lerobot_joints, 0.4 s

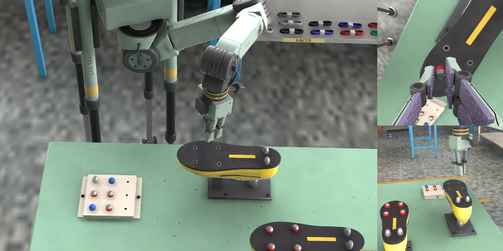R joints -71 116 65 105 57 105 -146, 622 71 207, -1 -1 -100, 98 20 -1, 15. Torso joints 554. Base. Camera 1589 -390 1460, -61 25 -76, 34 94 4
{"j1.pos": -71.4, "j2.pos": 115.8, "j3.pos": 64.7, "j4.pos": 105.5, "j5.pos": 56.8, "j6.pos": 104.8, "j7.pos": -145.8, "grip.pos": 12, "t1.pos": 554.0, "forward.pos": 0.0, "left.pos": 0.0, "turn_left.pos": 0.0}

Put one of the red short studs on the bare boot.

{"j1.pos": -74.3, "j2.pos": 115.3, "j3.pos": 67.5, "j4.pos": 106.2, "j5.pos": 58.5, "j6.pos": 102.2, "j7.pos": -151.8, "grip.pos": 7, "t1.pos": 555.3, "forward.pos": -0.1, "left.pos": -0.1, "turn_left.pos": 0.0}
